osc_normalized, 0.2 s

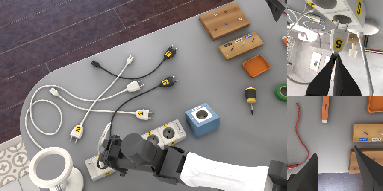R 397 -293 122, 1 3 -100, 4 100 3, 75. L 381 495 121, 71 50 -50, -59 80 -4, 8. Camera 142 584 1082, 30 -28 -91, -63 -77 3

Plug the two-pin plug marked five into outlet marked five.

[0.000, 0.000, 0.000, 0.000, 0.000, 0.000, -1.00, 0.010, 0.005, -0.009, 0.006, -0.027, 0.002, 1.00]
